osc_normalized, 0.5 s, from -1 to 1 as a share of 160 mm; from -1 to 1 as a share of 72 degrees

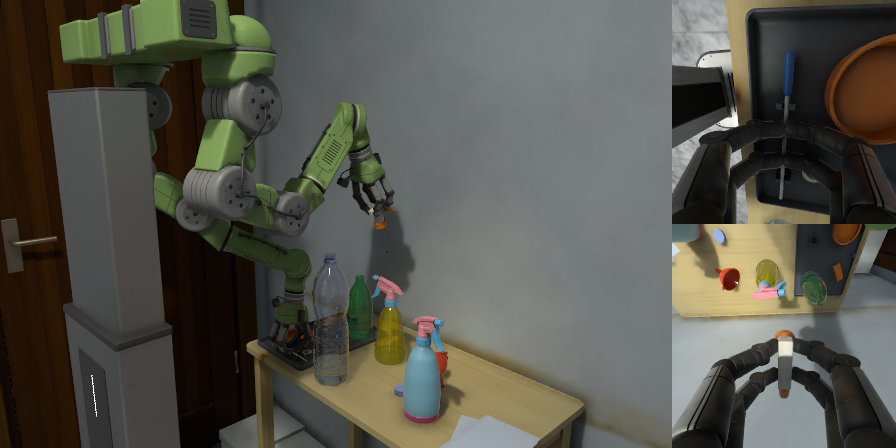R 523 -160 422, 42 0 -91, 8 100 3, 9, tips 19 -10 146, 18 15 146, -18 13 146, -18 -12 146. L 351 14 8, -14 2 -99, 99 -8 -14, 0, tips 18 7 129, 18 -5 129, -18 -6 129, -18 6 129. Base. Camera -505 -1035 681, 69 69 -22, 71 -71 -1

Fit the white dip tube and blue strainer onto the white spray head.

[0.002, -0.001, -0.001, 0.000, 0.000, 0.000, 1.00, 0.000, 0.000, 0.000, 0.000, 0.000, 0.000, 0.000, 0.000, 0.000, 0.000, 0.000, 0.000, 0.005, 0.031, 0.204, -0.002, 0.016, 0.028, 1.00, 0.000, -0.005, 0.006, 0.000, 0.009, 0.000, 0.000, 0.013, 0.001, 0.000, -0.007, 0.001, 0.000, 0.000, 0.000]
